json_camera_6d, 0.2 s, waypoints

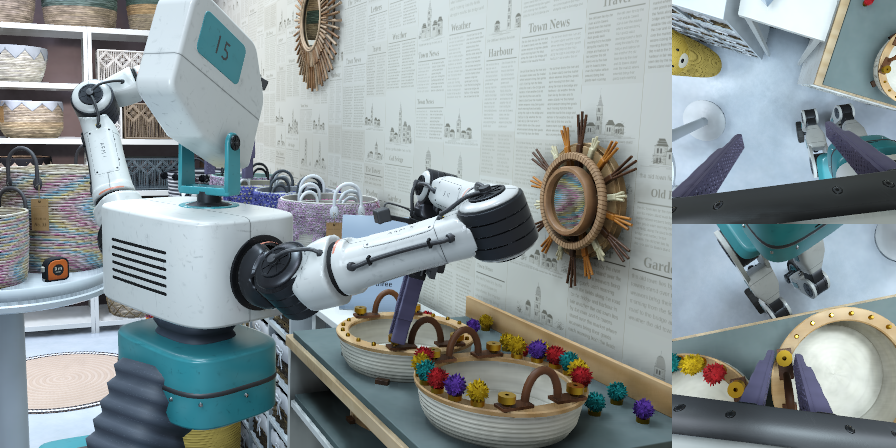R 108 189 1270, -25 96 14, -1 -14 99, 31. L -240 -118 1625, -2 99 14, 70 11 -70, 128. Base. Camera 1274, 2 -99 -14
{"right": {"position": [0.108, 0.189, 1.270], "rotation": [-0.968, -0.245, -0.047, -0.011, -0.144, 0.989], "gripper": 0.031}, "left": {"position": [-0.240, -0.118, 1.625], "rotation": [0.711, -0.086, 0.698, 0.703, 0.114, -0.702], "gripper": 0.128}, "base": [0.000, 0.000, 0.000]}

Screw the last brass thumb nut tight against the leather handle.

{"right": {"position": [0.107, 0.181, 1.269], "rotation": [-0.859, -0.139, -0.493, -0.477, -0.137, 0.868], "gripper": 0.031}, "left": {"position": [-0.240, -0.118, 1.625], "rotation": [0.711, -0.086, 0.698, 0.703, 0.114, -0.702], "gripper": 0.128}, "base": [0.000, 0.000, 0.000]}
